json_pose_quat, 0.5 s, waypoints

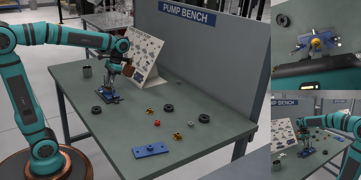R 442 -60 73, -34 3 -94, 9 100 0, 28. Camera -152 -1163 694, 51 72 -47, 82 -57 0
{"arm": {"position": [0.442, -0.060, 0.073], "rotation": [0.173, -0.047, -0.984, -0.006], "gripper": 0.028}}

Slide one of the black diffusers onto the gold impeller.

{"arm": {"position": [0.428, -0.073, 0.155], "rotation": [0.173, -0.047, -0.984, -0.007], "gripper": 0.068}}
